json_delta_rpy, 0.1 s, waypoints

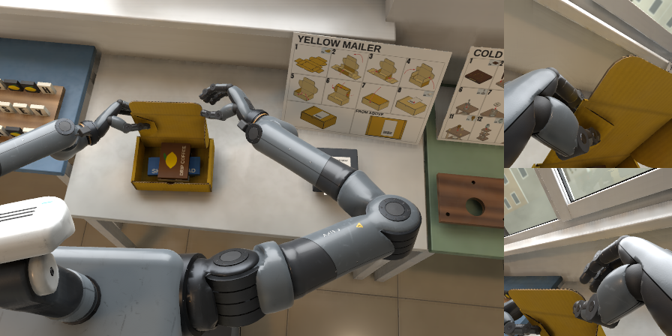R 560 -124 263, 6 87 -49, 99 0 14, 23, tips 17 28 124, 25 68 124, 6 67 125, -14 67 121. L 565 48 161, -1 -91 -41, -100 1 0, 2, tips 16 -33 122, 24 -51 124, 6 -51 123, -13 -52 119. Base. Camera -21 -242 1298, 37 0 -93, 2 -100 1

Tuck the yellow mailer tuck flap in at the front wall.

{"right": {"position": {"x": -0.5, "y": 20.0, "z": -10.0}, "rotation": {"roll": -0.1, "pitch": 0.0, "yaw": -0.1}, "grip": 0.16, "thumb": {"thumb_x": 0.0, "thumb_y": 5.0, "thumb_z": 0.0}, "index": {"index_x": 0.1, "index_y": -3.2, "index_z": 0.0}, "middle": {"middle_x": 0.0, "middle_y": -5.0, "middle_z": 0.0}, "ring": {"ring_x": 0.0, "ring_y": -5.0, "ring_z": 0.0}}, "left": {"position": {"x": 0.4, "y": 0.0, "z": -2.2}, "rotation": {"roll": 0.0, "pitch": 0.0, "yaw": 0.4}, "grip": 0.00, "thumb": {"thumb_x": 3.0, "thumb_y": -30.2, "thumb_z": -13.4}, "index": {"index_x": -2.0, "index_y": 17.8, "index_z": -8.4}, "middle": {"middle_x": 0.0, "middle_y": 16.0, "middle_z": -11.7}, "ring": {"ring_x": 0.0, "ring_y": 2.9, "ring_z": -0.8}}, "base": {"forward": -0.1, "left": 0.0, "turn_left": 0.0}}
